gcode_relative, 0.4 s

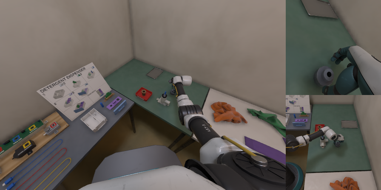R 635 -418 60, 0 1 -100, 98 -21 0, 65, tips 15 7 125, 24 87 125, 7 87 125, -10 40 66, -21 39 59. Base. Camera 71 -18 719, 63 -11 -77, -17 -98 0

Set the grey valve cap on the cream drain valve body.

G91 G1 X0.0 Y0.1 Z-21.0 A0.0 B0.0 C0.0 S66.1
M100 (thumb) 0.4 -2.3 0.1
M100 (index) -0.1 1.8 0.0
M100 (middle) -0.5 1.9 0.0
